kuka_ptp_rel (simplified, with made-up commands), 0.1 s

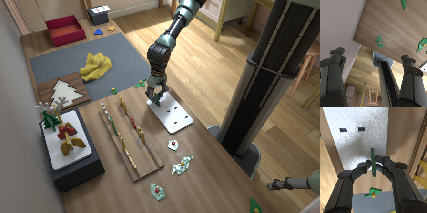R joints -29 25 101 22 -67 28, 258 -367 50, 6 -2 -100, 92 -38 7, 4, tips 0 -12 145, 12 9 147, -12 9 147. L joints 13 -4 102 -4 -114 89, 470 219 247, 0 0 -100, 0 -100 0, 126, tips 0 75 145, 12 -74 147, -12 -74 147. Torso joints 915. Base. Camera 778 23 762, -53 -37 -76, -58 81 0

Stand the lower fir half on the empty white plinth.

R: GRIP(9.2)
R: SET_thumb({thumb_x 0.0, thumb_y -1.8, thumb_z -0.6})
R: SET_index({index_x 0.0, index_y 1.9, index_z -0.6})
R: SET_middle({middle_x 0.0, middle_y 1.9, middle_z -0.6})
